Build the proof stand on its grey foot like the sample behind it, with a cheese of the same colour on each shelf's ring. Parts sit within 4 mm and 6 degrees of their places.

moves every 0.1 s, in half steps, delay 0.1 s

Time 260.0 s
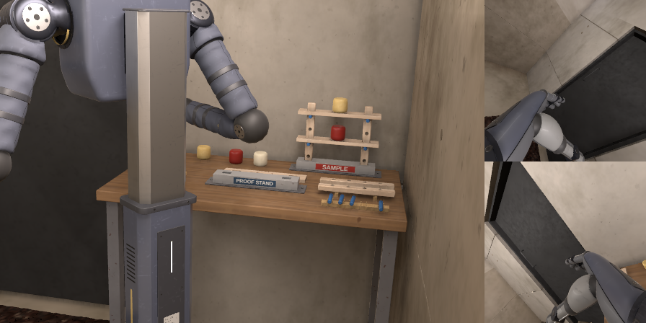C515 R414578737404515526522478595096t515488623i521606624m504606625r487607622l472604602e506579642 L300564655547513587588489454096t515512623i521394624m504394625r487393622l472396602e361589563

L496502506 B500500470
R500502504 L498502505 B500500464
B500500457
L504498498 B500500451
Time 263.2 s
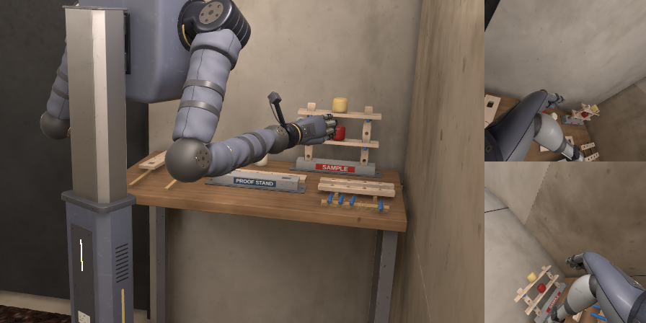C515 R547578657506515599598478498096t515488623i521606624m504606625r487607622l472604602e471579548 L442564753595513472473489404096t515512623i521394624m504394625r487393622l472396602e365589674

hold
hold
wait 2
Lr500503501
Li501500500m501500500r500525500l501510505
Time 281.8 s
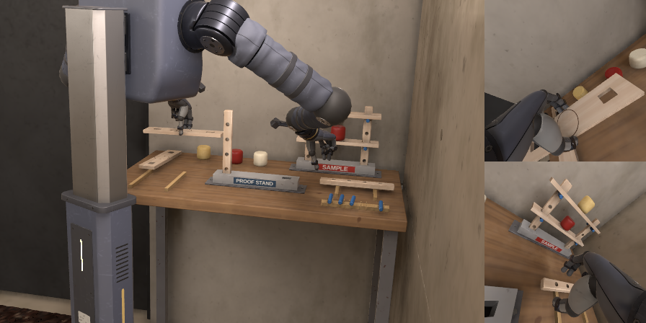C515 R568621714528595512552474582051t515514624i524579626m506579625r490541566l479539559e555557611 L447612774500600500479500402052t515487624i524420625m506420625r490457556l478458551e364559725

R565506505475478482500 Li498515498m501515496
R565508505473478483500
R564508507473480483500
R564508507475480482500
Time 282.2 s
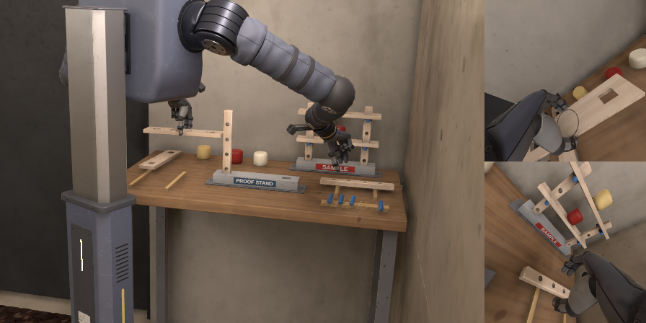C515 R583623714539592499535486593051t515514624i524579626m506579625r490541566l479539559e557551617 L447612774500600500479500402052t515487624i524420625m508420625r490457556l478458551e364559725

R563510506476480484500
R560514503477480486500
R544524501485486489500
R526534500492494492500e485506530
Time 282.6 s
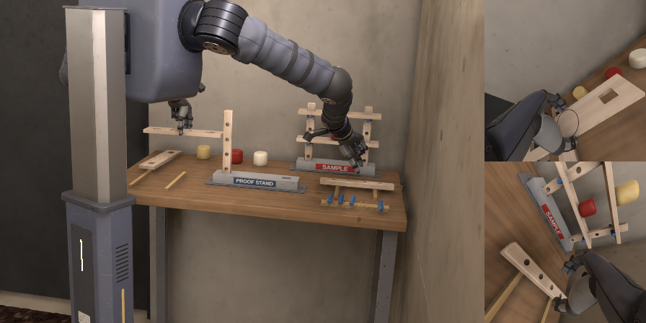C515 R596626715549587490521499598051t515514624i524579626m506579625r490541566l479539559e555548625 L447612774500600500479500402052t515487624i524420625m508420625r490457556l478458551e364559725

R509524501497498497500e489506520
R503506501
R499500498
hold
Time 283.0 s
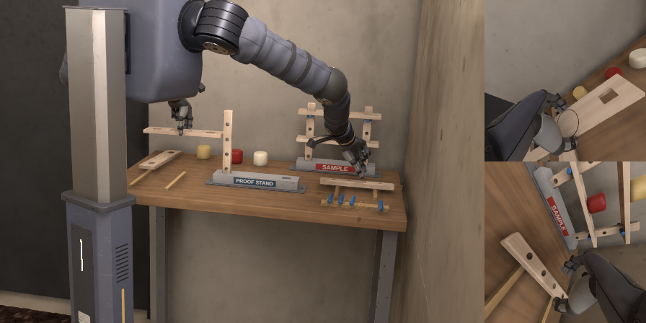C515 R598629715550586489520500598051t515514624i524579626m506579625r490541566l479539559e554549628 L447612774500600500479500402052t515487624i524420625m508420625r490457556l478458551e364559725

R501502497t500504500i500495499m500496500
R504512498t500505500m500495500
R506524499t500505500i500495500
R506532499t500504500i500496500m500495500
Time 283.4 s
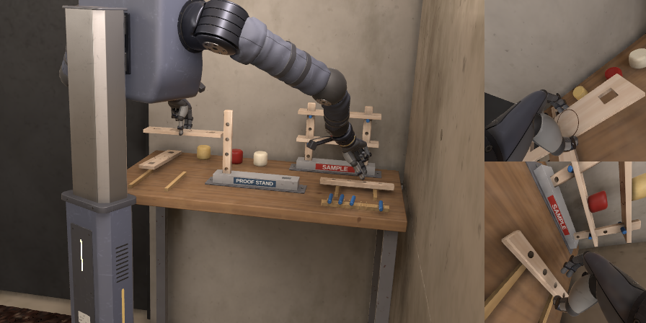C515 R599632714550586489521500598042t515518624i524574625m506575625r490541566l479539559e552550629 L447612774500600500479500402052t515487624i524420625m508420625r490457556l478458551e364559725

R508534499501498502500t500504500i500496500m500495500
R508528499i500495500
R506520499t500504500i500496500m500495500
Rt500504500i500496500m500496500 Lt503469493i498514498m499515496
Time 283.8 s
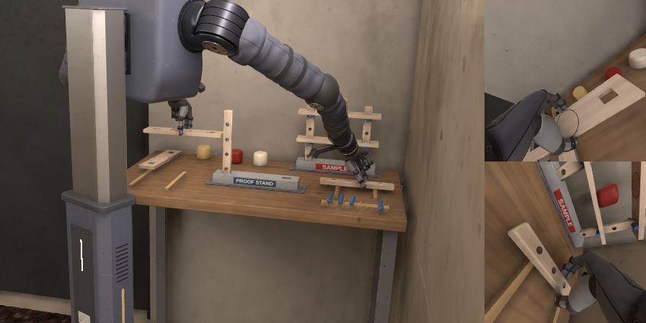C515 R600638714549586490520500598034t515521624i524570625m506570625r490541566l479539559e549553631 L447612774500600500479500402052t515487624i524420625m508420625r490457556l478458551e364559725

Rt500504500i500496500m500496500
R499500498t500504500i500496500m500495500
Rt500504500i500496500
Rt499500500i499500500m501500500
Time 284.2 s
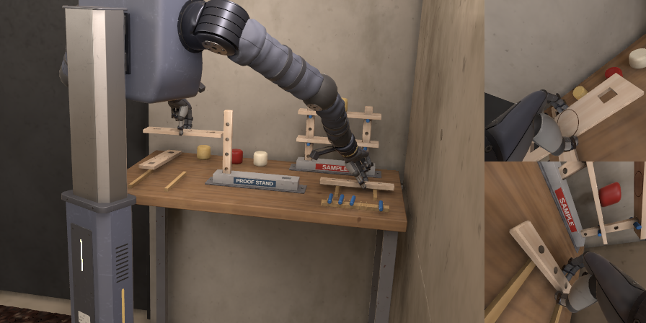C515 R600639714549586490520500598026t515525625i524565625m506565625r490541566l479539559e549553632 L447612774500600500479500402052t516487624i523420625m507420625r490457556l478458551e364559725

Rt500511498i499496499m500496499r500500499l500500499
Rt502521494i499491497m499492496r500500497l500500497
Rt503529490i499487496m499487494
Rt503527490r500500497
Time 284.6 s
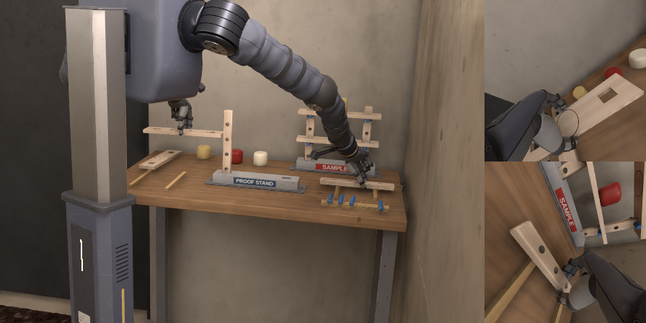C515 R600639714549586490520500598023t515527624i524565625m506565625r490540563l479540557e549554632 L447612774500600500479500402052t516487624i523420625m507420625r490457556l478458551e364559725

Rt503527490i498485495m499486494r500500497l501501498
R500494500l501501498
R500476500502502499500r500500497l501501498
R496456500504504500500l500500498
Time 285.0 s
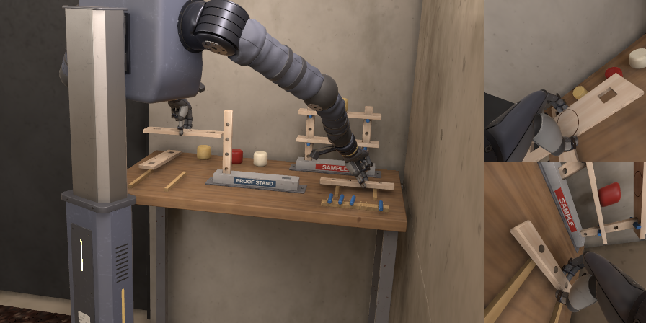C515 R600637714550586490520500598022t515528624i523565625m505565625r490541560l479540555e550553631 L447612774500600500479500402052t516487624i523420625m507420625r490457556l478458551e364559725

R482454499512510508500r500501497l500500498
R470460496520516515500
R463470494525520518500r500501498l500501498e520500455
R463478494527522517500
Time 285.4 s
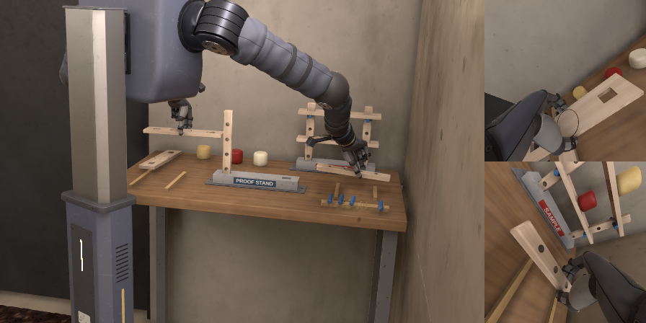C515 R595629714543590496529491595022t515528624i523565625m505565625r490541558l479541553e554551624 L447612774500600500479500402052t516487624i523420625m507420625r490457556l478458551e364559725

R463480496527522517500
R463480496525522518500r499501499l500501499
R462482497525522518500
R461482495527522517500
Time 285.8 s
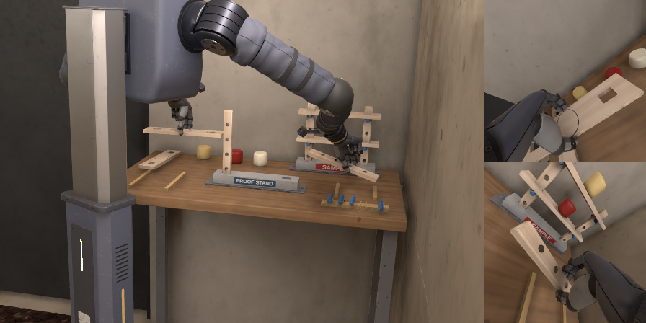C515 R585624714529595510549476584022t515528624i523565625m505565625r490542556l478542551e556555613 L447612774500600500479499402052t516487624i523420625m507420625r490457556l478458551e364559725

R461482495527522517500
R463482494527522517500
R461484495525522518500
R461484495525522518500 Lt501470493i499514498
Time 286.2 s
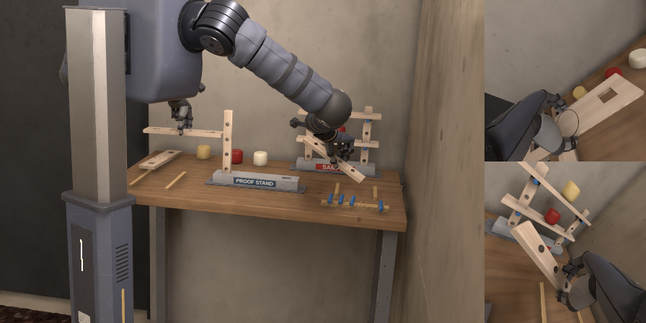C515 R576620713520595525566468568022t515528624i523565625m505565625r490542556l478542551e553561606 L447612774500600500479500402052t516487624i523420625m507420625r490457556l478458551e364559725

R461484495527522517500e486522478
R461484495527522517500
R461484495528520519500
R459484496528520519500
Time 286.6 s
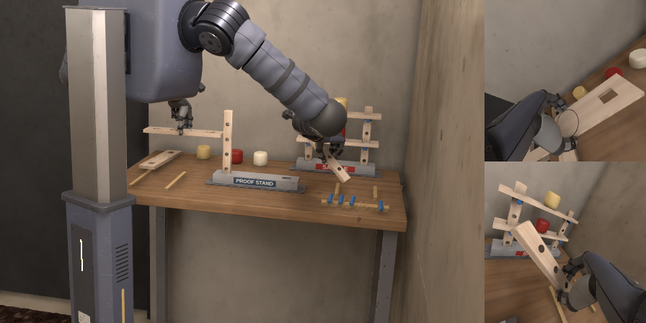C515 R568616713513590542580466549022t515528624i523565625m505565625r490542556l478542551e549566601 L447612774500600500479500402052t515487624i524420625m507420625r490457556l478458551e364559725

R459484496525522518500
R459484496525522518500
R461486495527522517500
R459486496527522517500
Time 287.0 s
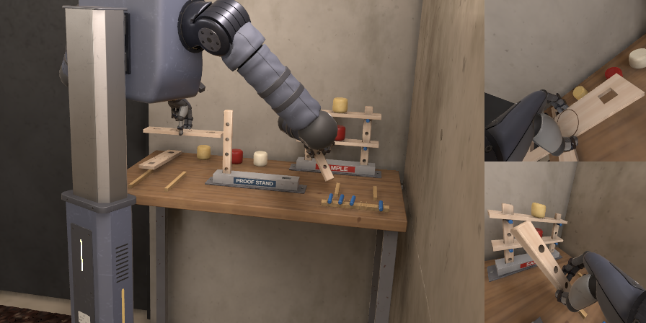C515 R559612713510581557591469528022t515528624i523565625m505565625r490542556l478542551e543573598 L447612774500600500479500402052t515487624i524420625m507420625r490457556l478458551e364559725

R459484496527522517500e470528496
R459484496527522517500
R459486496525522518500
R459486496525522518500
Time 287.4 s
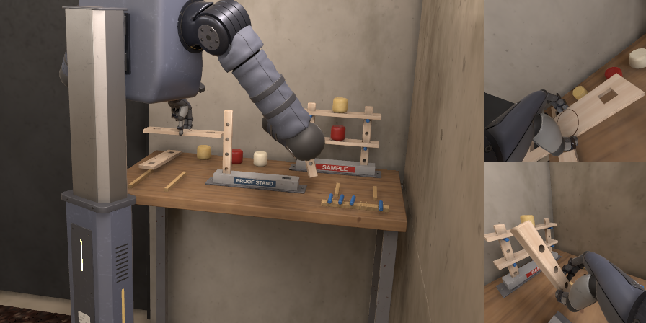C515 R550609712511570571597478506022t515528624i523565625m505565625r490542556l478542551e535580597 L447612774500600500479500402052t515487624i524420625m507420625r490457556l478458551e364559725

R459484496527522517500
R457486497527522517500
R459488496526522515500
R462496497524520516500e457522506
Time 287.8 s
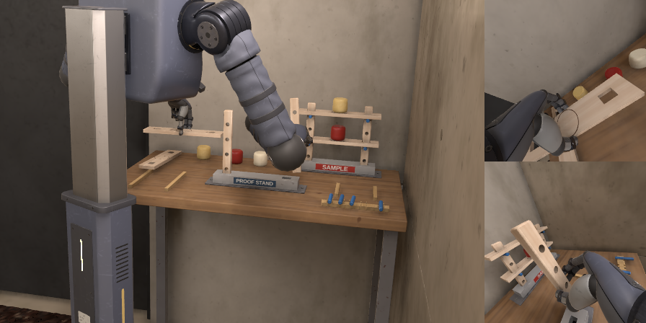C515 R542605712515558580599490489022t515528624i523565625m505565625r490542556l478542551e527585598 L447612774500600500479500402052t515487624i524420625m507420625r490457556l478458551e364559725

R473516498515514511500
R487532499509506505500
R494526501
hold
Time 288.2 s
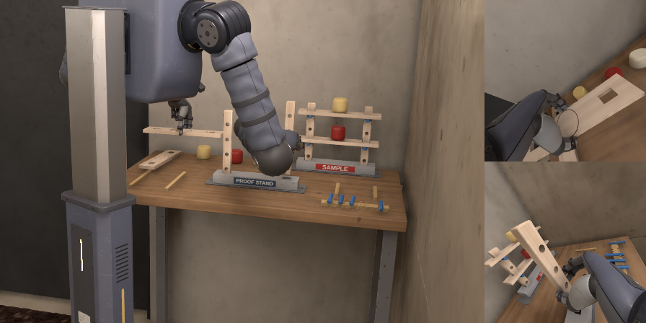C515 R537609712518550585598498480022t515528624i523565625m505565625r490542556l478542551e519589598 L447612774500600500479500402052t515487624i524420625m507420625r490457556l478458551e364559725

R500500500500500500500
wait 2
R500502500t502526490r500501499
R502506499502500499500
R501510497
R499512498
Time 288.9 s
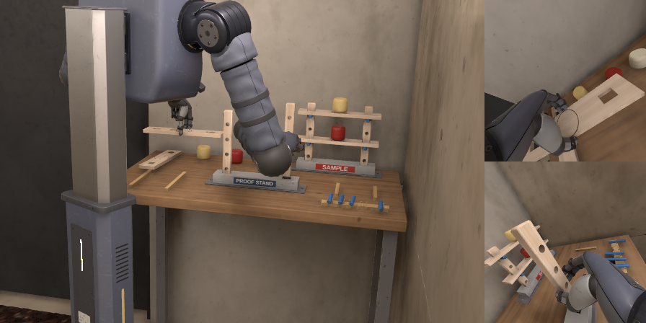C515 R537610712519549585598498480022t515527624i523565625m505565625r490543556l478542551e518589598 L447612774500600500479500402052t515487624i524420625m507420625r490457556l478458551e364559725

R500510500
R500510500
R500512500
R499512498
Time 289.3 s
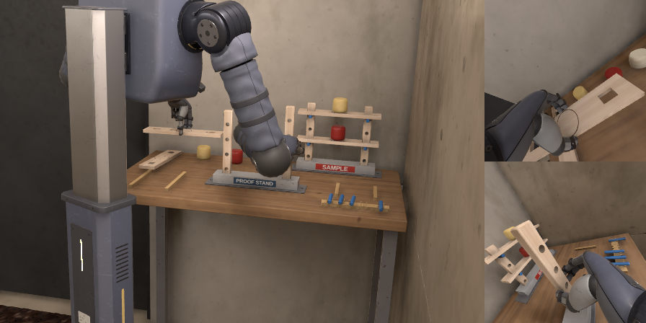C515 R537613712519549585598498480022t515527624i523565625m505565625r490543556l478542551e518590598 L447612774500600500479500402052t515487624i524420625m507420625r490457556l478458551e364559725

R499510498
R500510500
R500510500
R500512500
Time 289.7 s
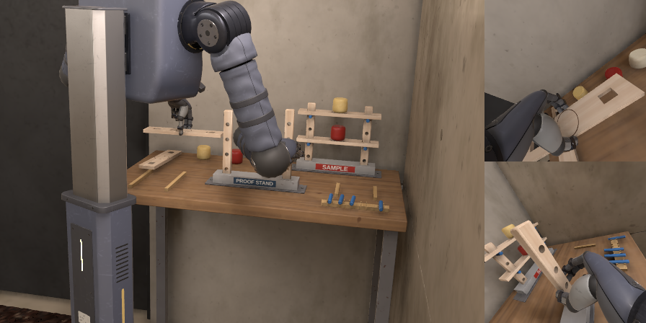C515 R537615712519549585598498480022t515527624i523565625m505565625r490543556l478542551e517590598 L447612774500600500479500402052t515487624i524420625m507420625r490457556l478458551e364559725

R499512498
R499510498e504498500
R500510500
R502508499
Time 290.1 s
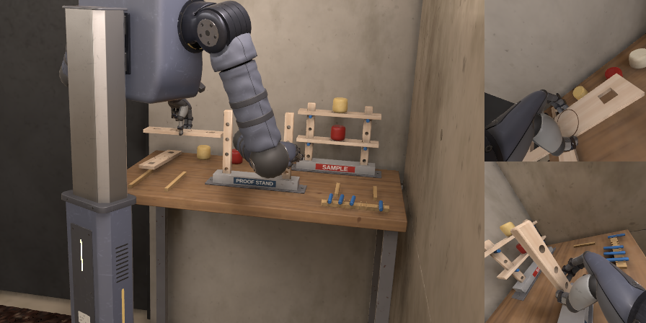C515 R537618712519549585598498480022t515527624i523565625m505565625r490543556l478542551e517590598 L447612774500600500479500402052t515487624i524420625m507420625r490457556l478458551e364559725

hold
hold
R500500500
hold
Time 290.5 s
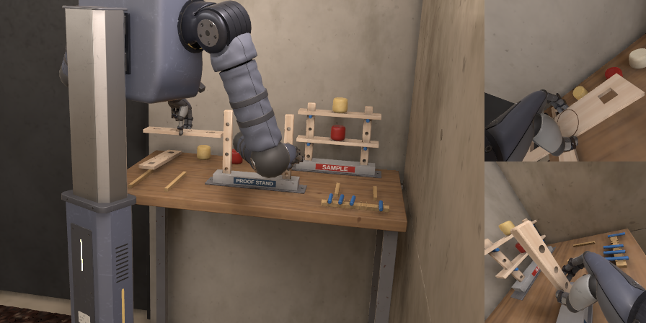C515 R537619712519549585598498480022t515527624i523565625m505565625r490543556l478542551e517590598 L447612774500600500479500402052t515487624i524420625m507420625r490457556l478458551e364559725

Rt502520494i499489497m500490496
Rt500507499i500496499m500496499
R500502500t500499500i500501500m500501500
Rt500498500i500502500m500502500
Rt500498500i500504500m500504500
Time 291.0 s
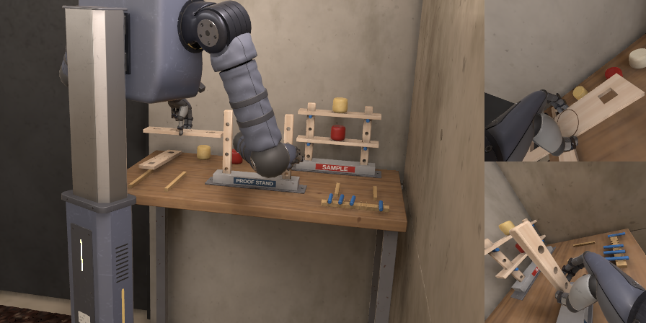C515 R537619712519549585598498480024t515526624i524565625m506565625r490543556l478542551e517590598 L447612774500600500479500402052t515487624i524420625m507420625r490457556l478458551e364559725

Rt500496500i500504500m500504500
R501498497t500493500i500508500m500508500r500498504l501498503
R498492486r500499503l500499503
R495484474t500496500r500498507l500499504
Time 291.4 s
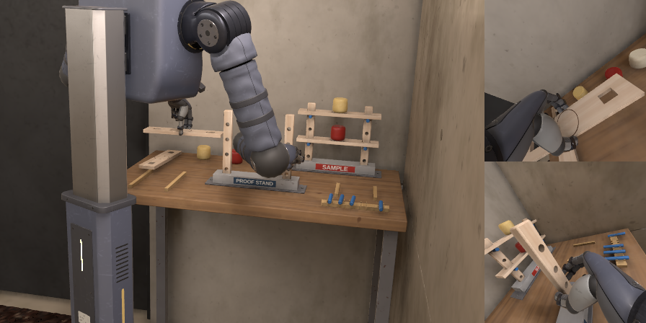C515 R537619712519549585598498480037t515520624i524572625m506572625r490542557l478541552e517590597 L447612774500600500479500402052t515487624i524420625m507420625r490457556l478458551e364559725

R492476462t500499500m501502500r500499504l500499502
R489472455l501497504
R491476458r500500502l501499504
R494482470r500500502e511492474 Lt503470493m499515496
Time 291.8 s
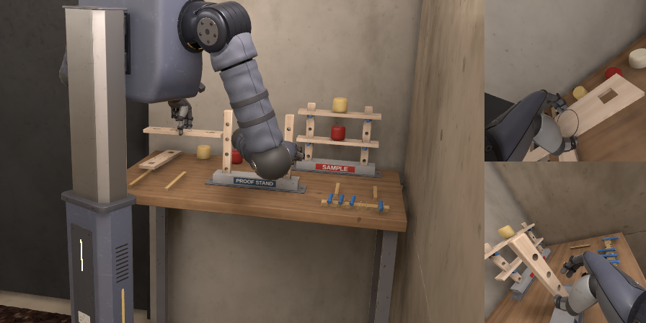C515 R535614703519549585598498480042t515518624i524575625m506575625r490540562l478539557e518589589 L447612774500600500479500402052t515487624i524420625m507420625r490457556l478458551e364559725

Rr500500502l500500502
Rr500500502
R500500500r500500502
hold
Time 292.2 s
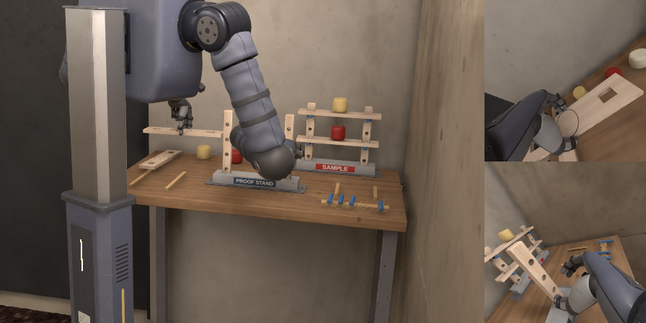C515 R535612700519549585598498480042t515518624i524575625m507575625r490540565l478539559e519589587 L447612774500600500479500402052t516487624i523419625m506420625r490457556l478458551e364559725

hold
Rt500497501i499505501m499496498
Rt500488502i497515502m499481487
Rt500477501i495522501m499473471
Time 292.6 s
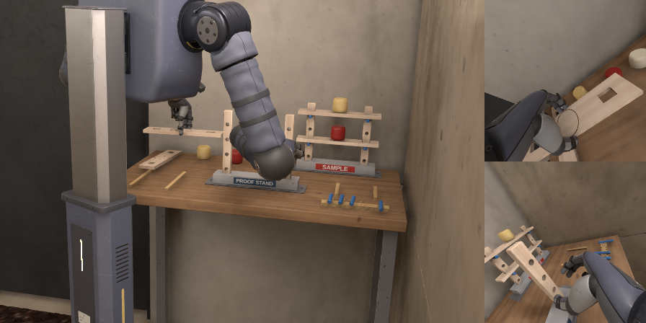C515 R535612700519549585598498480043t515518624i524576626m506575625r490540566l478539559e519588587 L447612774500600500479500402052t516487624i523419625m506420625r490457556l478458551e364559725

Rt500474498i493523498m500474456
Rt500481497i494516496m501486467
Rm501495482 Lt501470493
Rm500498493
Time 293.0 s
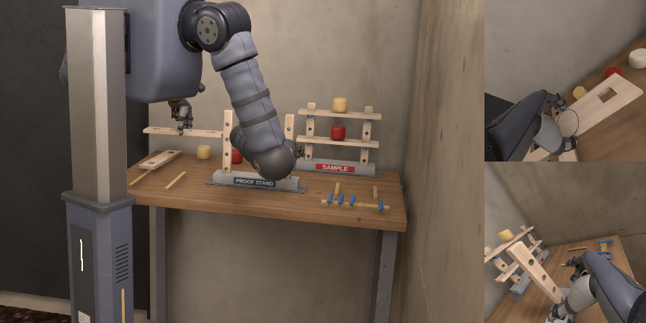C515 R535612700519549585598498480067t515492624i517602625m506544583r490540566l478539559e519588587 L447612774500600500479500402052t516487624i523419625m506420625r490457556l478458551e364559725

Rm500500495
R502500499t501503501i500496500
R510502493497500499500t501511501i500489500
R522504486494500501500t500511501i500490500
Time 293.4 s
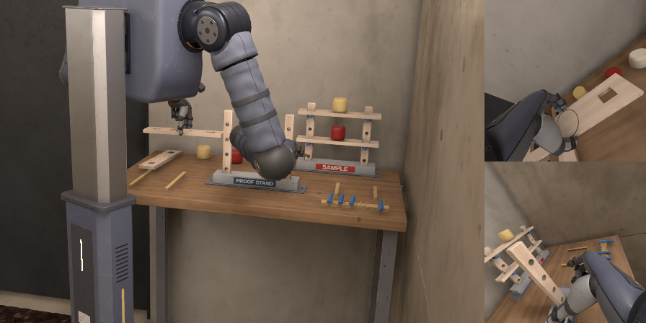C515 R535612700519549585598498480068t515488623i515600625m506543575r490540566l478539559e519588587 L447612774500600500479500402052t516487624i523420625m506420625r490457556l478458551e364559725

R532506478493500503500t500513500
R541508474490500502500t500511500i500492499
R548508471490500502500t500512500i500489500e535480474
R553508466488500503500t500513500i500488500e539474475
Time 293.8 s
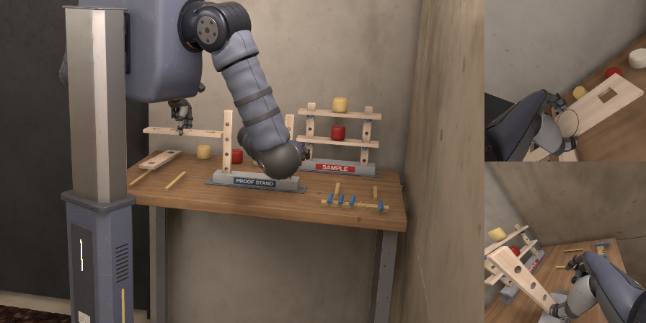C515 R543614695518555581598498480045t515505624i515587625m506543575r490540566l478539559e525585582 L447612774500600500479500402052t516487624i523420625m506420625r490457556l478458551e364559725

R557508465486500504500t500511500i500488500e536472473
R557510465486500504500t500510500i500488500e534472472
R557512465488500503500t500509500i500488500e533472475
R559510464487500501500t500509500i500495500e533470475
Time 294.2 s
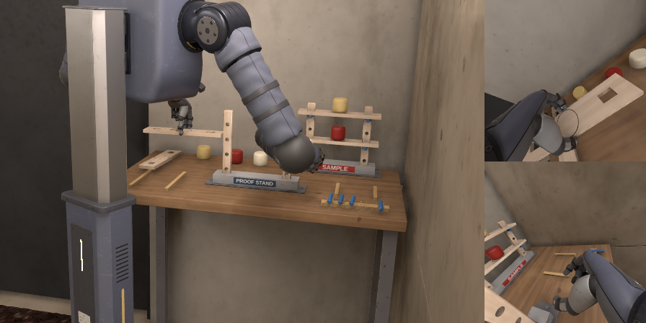C515 R555616687516563576598499480024t515518624i515572626m506543575r490540566l478539559e532579576 L447612774500600500479500402052t515487624i523420625m506420625r490457556l478458551e364559725

R558510462486500504500t500509500i500495500e532468478
R558510462486502504500t500505499i500492498m500500499r500500499e531468480
R557510465486502504500t500501500i500497500m500501500r500500501 Lt500470493
R557510465486500504500t500505499i500494499r500500499
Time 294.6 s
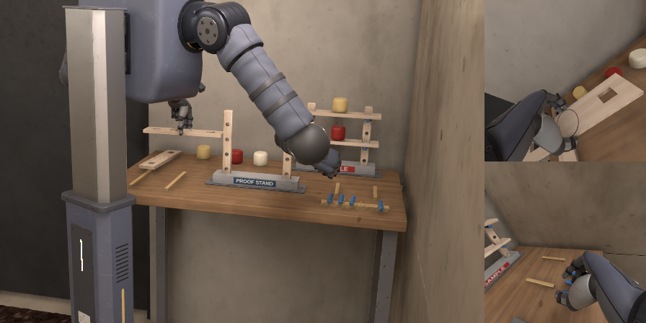C515 R567619679515571569598499480011t515527624i516563625m506543574r490540566l478539559e539572571 L447612774500600500479500402052t515487624i523420625m506420625r490457556l478458551e364559725

R559510464486500502500t501514496i502488496m500500497r500500498l501501498
R557510465486500502500t500502500i500498500m500499500r499500500l501500500
R557510465486500504500i499506501m500500501r500500501e526466489
R557510465488500503500t499493502m500500502e525466492
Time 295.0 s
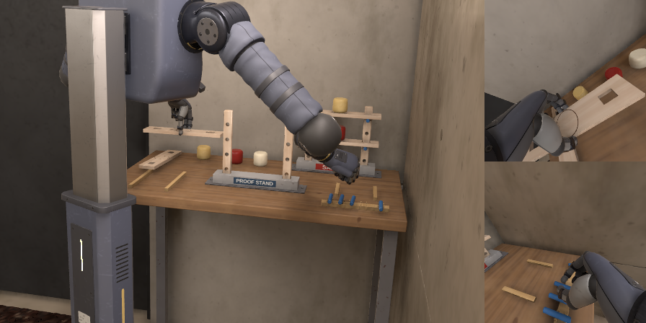C515 R580622670513578561598499480001t516534623i516557624m506543573r490540565l479539559e544565568 L447612774500600500479500402052t514486624i523420625m506419625r490457556l478458551e364559725

R559510464488500503500
R557512465486502504500
R555514466486502504500
R550516470488500503500
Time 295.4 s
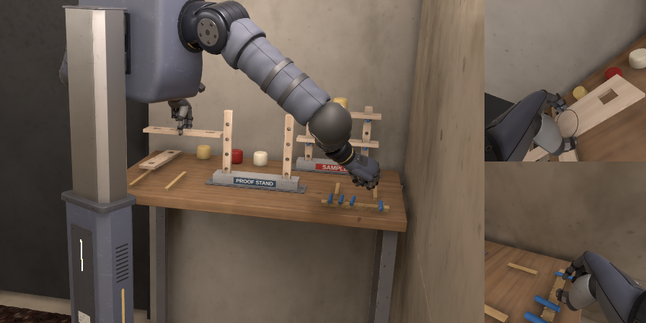C515 R593625662512584553598500479010t515529624i515564625m506544575r490540566l479539559e548560567 L447612774500600500479500402052t514486624i523420625m506419625r490457556l478458551e364559725

R542518476490500502500
R533520480492500501500
R521524489 Lt503470494
R511524495497500499500
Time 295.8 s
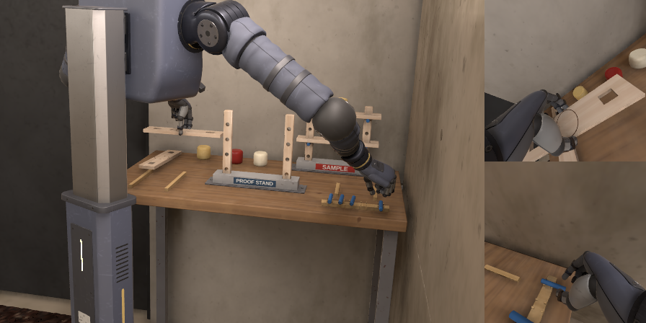C515 R601628657510587548598500479010t515529624i515565625m506544575r490540566l479539559e549559567 L447612774500600500479500402052t514486624i523420625m506419625r490457556l478458551e364559725

R504514498
R500504500
hold
hold
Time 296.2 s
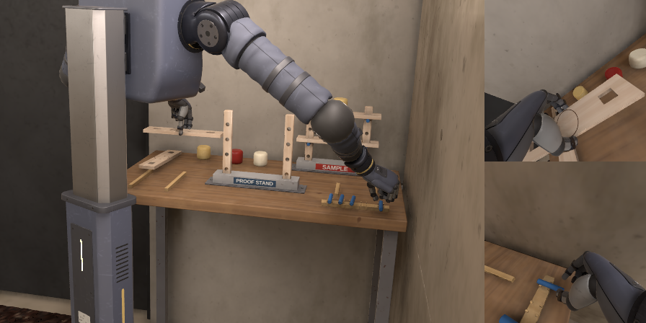C515 R602632657511588547598499480010t515529624i515565625m506544575r490540566l479539559e548560568 L447612774500600500479500402052t514487624i523420625m506419625r490457556l478458551e364559725

R499518503499502503500e502504510
R498534505
R501534506
R501528506
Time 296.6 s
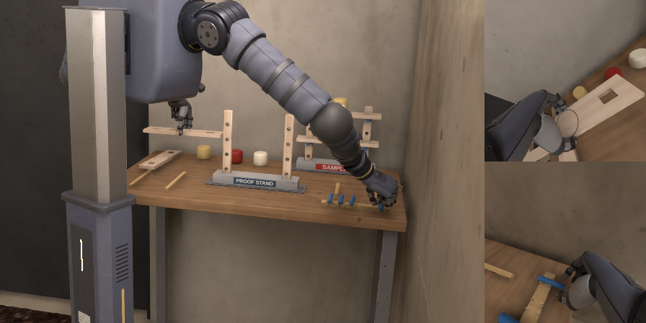C515 R602637658510588546598500479010t515529624i515565625m506544575r490540566l479539559e548563571 L447612774500600500479500402052t514487624i523420625m506419625r490457556l478458551e364559725

R500516504
hold
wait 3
R501500497
Lt504470493
